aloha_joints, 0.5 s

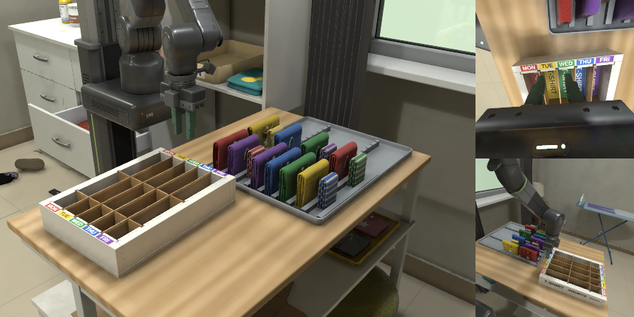R joints 18 40 92 0 47 70, 489 -209 150, 0 0 -100, 100 3 0, 34. Torso joints 471. Base. Camera 1324 -944 638, -59 66 -45, 74 67 1
[0.315, 0.697, 1.612, -0.006, 0.828, 1.227, 0.31, 0.471, 0.000, 0.000, 0.000]

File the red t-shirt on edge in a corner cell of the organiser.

[0.048, 0.672, 1.669, 0.001, 0.796, 1.510, 0.31, 0.471, 0.000, 0.000, 0.000]
